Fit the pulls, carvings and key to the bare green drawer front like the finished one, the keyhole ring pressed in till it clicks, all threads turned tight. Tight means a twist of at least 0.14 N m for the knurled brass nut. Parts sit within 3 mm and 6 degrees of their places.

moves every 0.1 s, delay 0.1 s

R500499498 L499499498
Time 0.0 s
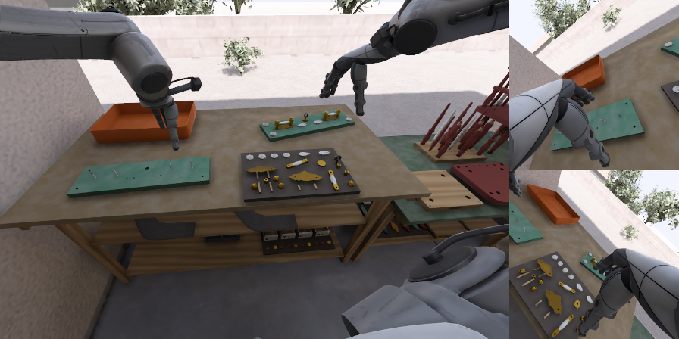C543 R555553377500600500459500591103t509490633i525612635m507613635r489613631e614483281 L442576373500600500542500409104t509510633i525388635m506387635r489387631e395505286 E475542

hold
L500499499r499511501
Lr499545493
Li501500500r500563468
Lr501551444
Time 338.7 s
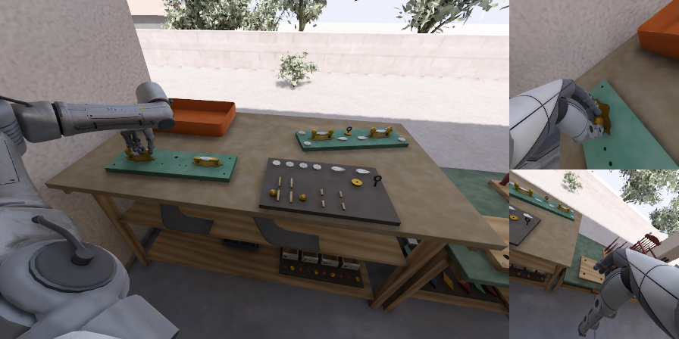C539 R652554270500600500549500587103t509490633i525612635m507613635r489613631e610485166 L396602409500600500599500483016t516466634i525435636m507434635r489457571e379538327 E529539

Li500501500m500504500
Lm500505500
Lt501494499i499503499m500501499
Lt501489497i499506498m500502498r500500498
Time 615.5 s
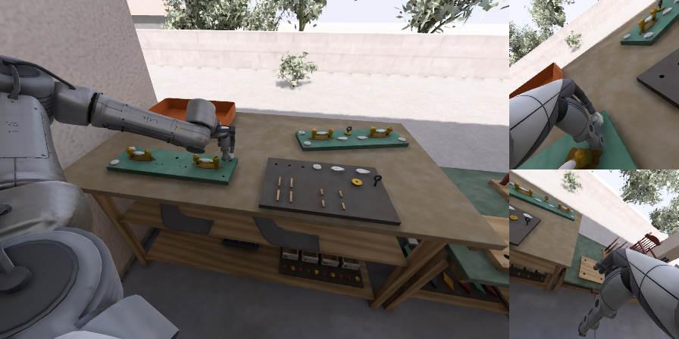C539 R652554270500600500549500587103t509490633i525612635m507613635r489613631e610484166 L475607406508600497477499403012t516469622i518431624m507452568r489453560e394527338 E529539

L500502499497500502500t500493498
L500503499t500493498
L500504499t500493498
L500504499t500493498e505498503
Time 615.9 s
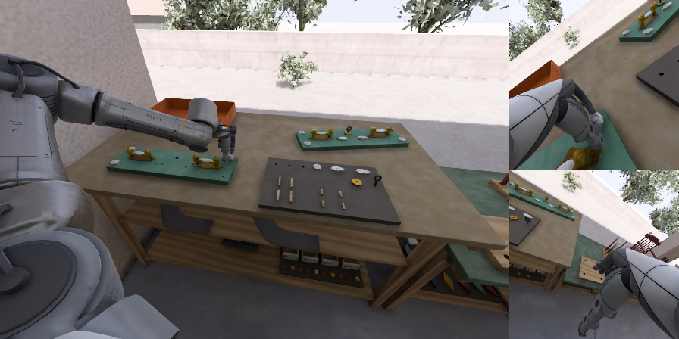C539 R652554270500600500549500587103t509490633i525612635m507613635r489613631e610484166 L475609406506600494477496403012t516469622i518431623m507452568r489453560e395527339 E529539

L500504499t500492498e505498503
L500499499t500492498e500503501
Lt500492498e499503500
Lt500492498
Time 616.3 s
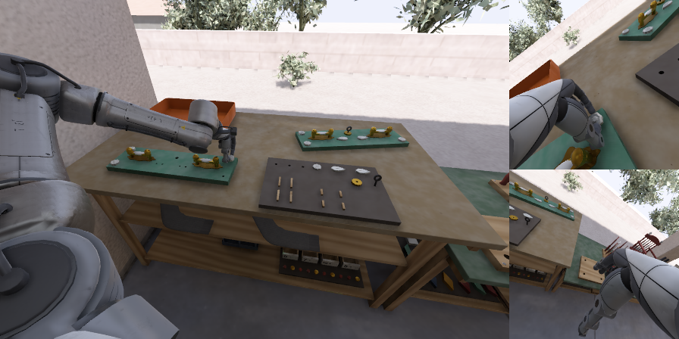C539 R652554270500600500549500587103t509490633i525612635m507613635r489613631e610484166 L475609406506600494477496403012t516469622i518431623m507452568r489453560e395527339 E529539

Lt500493497
Lt500493497
Lt500493497
Lt500494498i501505499
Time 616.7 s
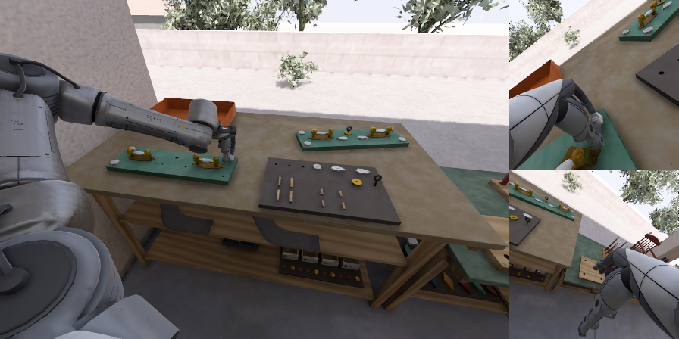C539 R652554270500600500549500587103t509490633i525612635m507613635r489613631e610484166 L475609406506600494477496403012t516469622i518431623m507452568r489453560e395526339 E529539

Lt500498500i500502500
Lt500501500i499500500
Li500499500
Lt500501500
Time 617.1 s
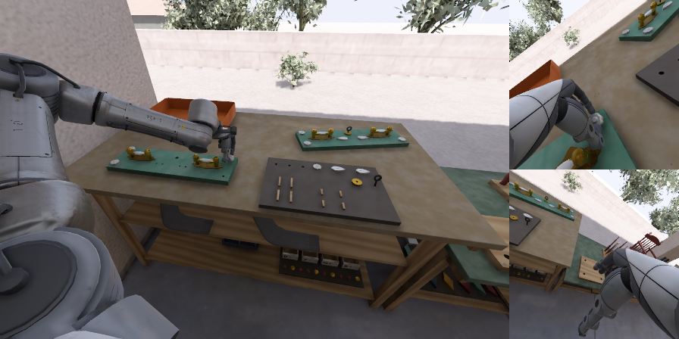C539 R652554270500600500549500587103t509490633i525612635m507613635r489613631e610484166 L475609406506600494477496403013t516470622i518430624m507452568r489453560e395526339 E529539

Lt500502500i500497500m500501502r500501502
Lt499505500i499495500m500501506r500502505
Lm500500506r500501506
Lm500500507r500501506
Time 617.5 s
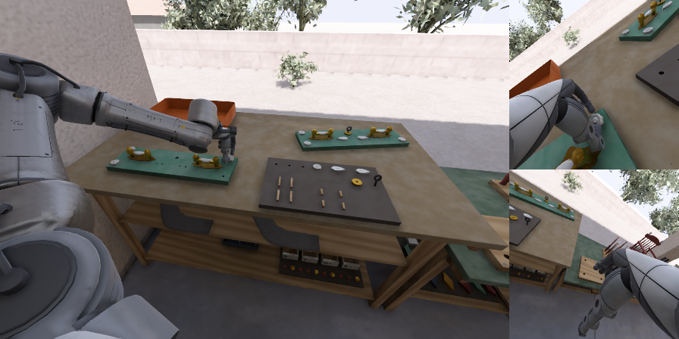C539 R652554270500600500549500587103t509490633i525612635m507613635r489613631e610484166 L475609406506600494477496403019t516474622i517425624m507453573r489455565e395526339 E529539

Lm500500506r500501505
Lr500502504
Lm500500502r500501503
Lm500500501
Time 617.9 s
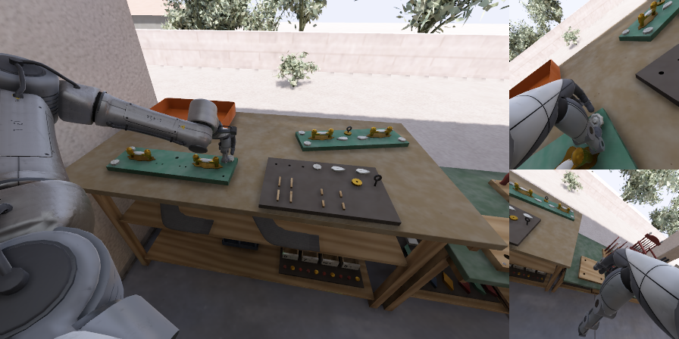C539 R652554270500600500549500587103t509490633i525612635m507613635r489613631e610484166 L475609406506600494477496403020t516475622i517425624m507453579r489456571e395526339 E529539

L500496499
L500492499
L498487500502500502500
L497485500504500505500
L495490501504500505500
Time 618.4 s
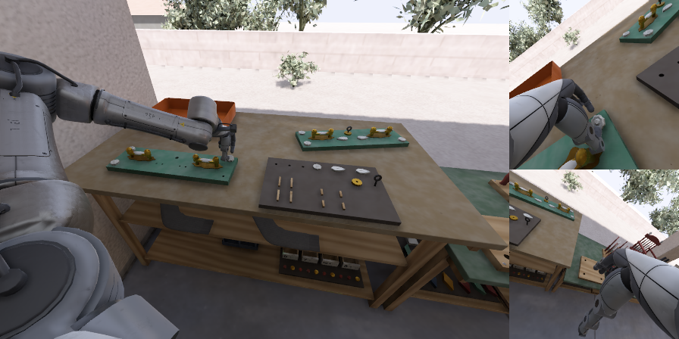C539 R652554270500600500549500587103t509490633i525612635m507613635r489613631e610484166 L475605407504600496477497403020t516475622i517425624m507453580r489456571e395525338 E529539

L494495502503500503500
L495499501
L497500500501500501500
hold
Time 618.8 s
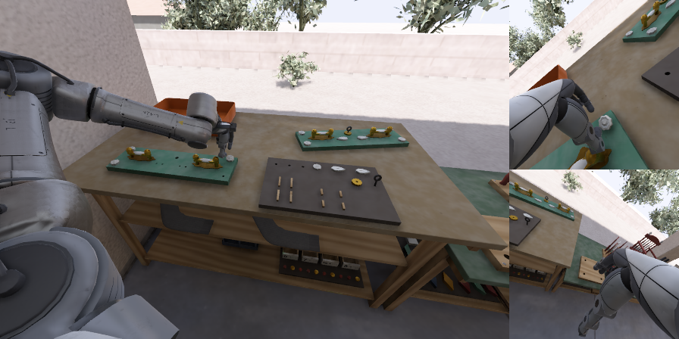C539 R652554270500600500549500587103t509490633i525612635m507613635r489613631e610484166 L473604407500600500477500403020t516475622i517425624m507453580r489456571e394525337 E529539

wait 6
Lt500499500i500501500
Lt501495500i501505500
Li501505500
Lt501495500i501505500
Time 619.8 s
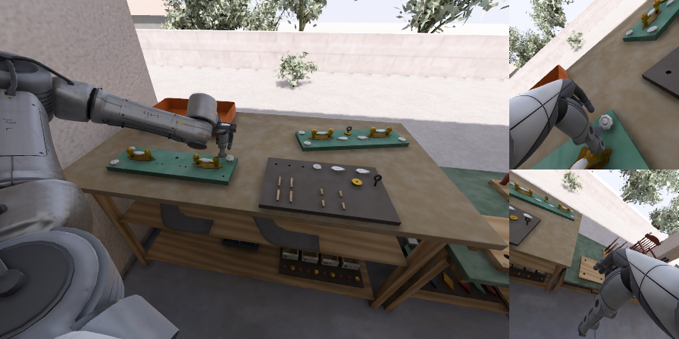C539 R652554270500600500549500587103t509490633i525612635m507613635r489613631e610484166 L473604408500600500477500403016t516472622i518428624m507453580r489456571e394525337 E529539

Lt501495500i501505500
Lt501495500i500505500
Lt501495500i500505500
Lt501495500i500505500
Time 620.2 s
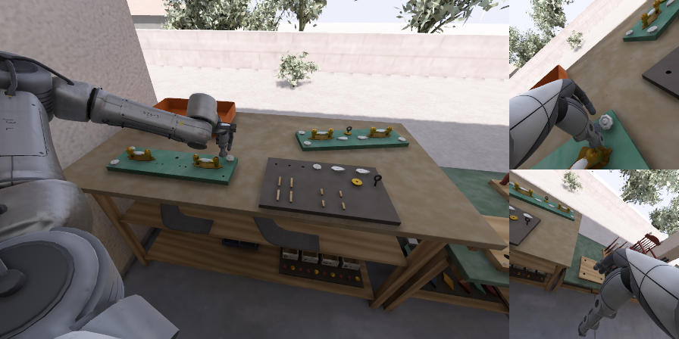C539 R652554270500600500549500587103t509490633i525612635m507613635r489613631e610484166 L473604408500600500477500403007t517466622i518434624m507453580r489456571e394525337 E529539

Lt501495500i501505500
Lt501495500i501506500
Lt501495500i501506500
Lt501495500i501506499
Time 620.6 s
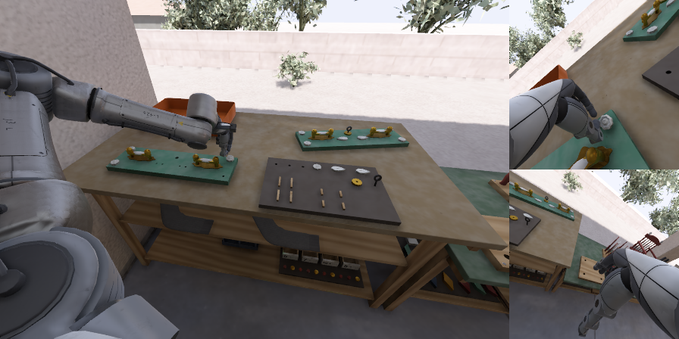C539 R652554270500600500549500587103t509490633i525612635m507613635r489613631e610484166 L473604408500600500477500403000t518460622i519440624m507453580r489456571e394525337 E529539

Lt501495500i500504499
Lt500498499
Lt500497499i500504498m500500498r500500498
Lm500500496r500500497
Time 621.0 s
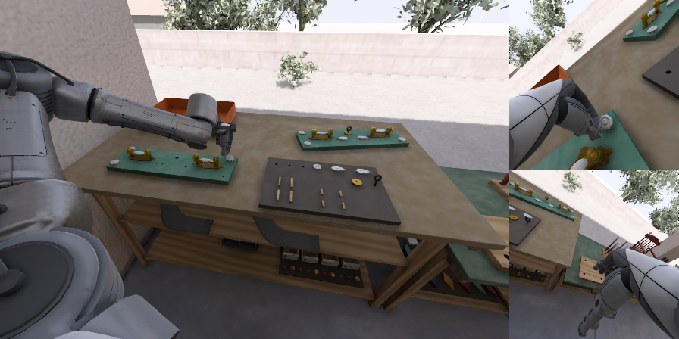C539 R652554270500600500549500587103t509490633i525612635m507613635r489613631e610484166 L473604408500600500477500403000t518456622i519444624m507453579r489456571e394525337 E529539

Li501504498r500500497
L504499498m500500497r500500497
L509499496m500500498r500499497
L508502497m500500498
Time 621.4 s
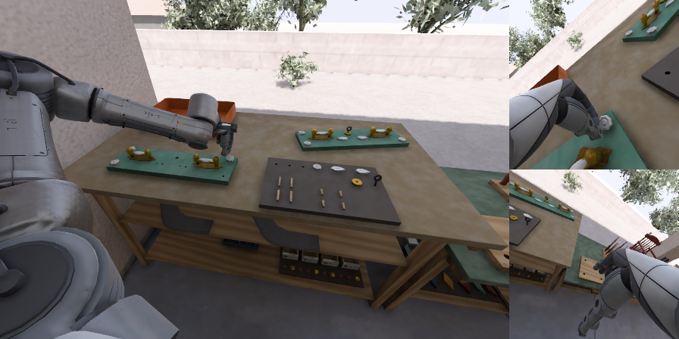C539 R652554270500600500549500587103t509490633i525612635m507613635r489613631e610484166 L474604407500600500477500403000t518457622i520444624m507452575r489456566e395525338 E529539

L504505498
L500506499
L499505499
L499503499
